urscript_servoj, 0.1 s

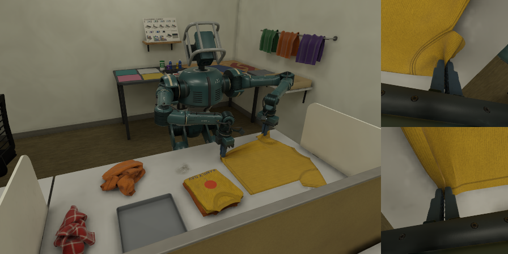R joints 87 21 -94 97 90 -87 -15, 422 -37 33, -7 -1 -100, 100 3 -7, 4. L joints 104 66 -108 124 -85 85 -11, 355 264 65, -7 0 -100, -93 -37 7, 4. Torso joints 257. Base. Camera 1302 -537 706, -84 30 -46, 34 94 0
servoj([1.5217, 0.3641, -1.6421, 1.6949, 1.5757, -1.5160, -0.2695]) # right
rq_move(245) # right
servoj([1.8183, 1.1437, -1.8895, 2.1633, -1.4780, 1.4759, -0.1950]) # left
rq_move(247) # left
set_torso([0.257])
set_base([0.000, 0.000, 0.0000])

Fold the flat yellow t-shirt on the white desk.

servoj([1.5285, 0.3542, -1.6304, 1.6573, 1.6062, -1.5386, -0.2987]) # right
rq_move(246) # right
servoj([1.8358, 1.0993, -1.8613, 2.0818, -1.4138, 1.5266, -0.3089]) # left
rq_move(255) # left
